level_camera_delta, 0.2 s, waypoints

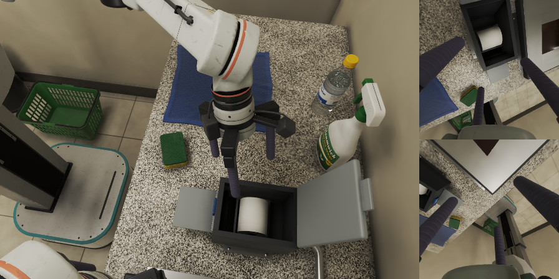R -129 477 -19, 0 100 0, -15 0 -99, 116. L 67 511 213, 16 92 -35, -21 -32 -92, 116. Camera 677, 1 88 47, 100 -1 0

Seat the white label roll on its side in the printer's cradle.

R500500500500500500500 L490495506500501501500
